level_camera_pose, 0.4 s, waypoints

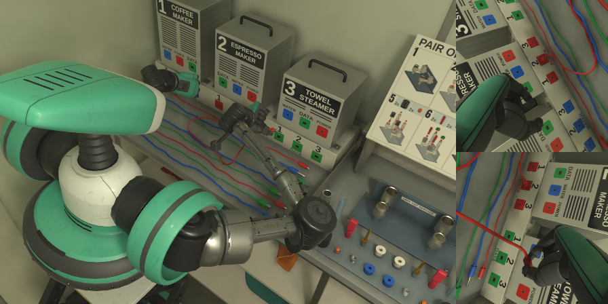R 152 815 913, 78 62 13, -26 13 96, 2, tips 16 35 125, 16 60 126, 7 45 63, -10 43 56, -22 42 51. L -110 801 1097, -11 50 86, -96 -27 4, 13, tips 15 -27 124, 15 -66 125, 6 -43 74, -10 -40 66, -22 -40 59. Base. Camera 983, 3 71 71, 100 -4 0
R538704478578562513474513596002t500500500i500500500m500500500r500500500l500500500 L473700524489550586404473504013t500500500i500500500m500500500r500500500l500500500 B500500500

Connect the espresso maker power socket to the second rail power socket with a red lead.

R527699484575562524459516590000t501511497i502488497 L472701526489551585404474504013 B500501500
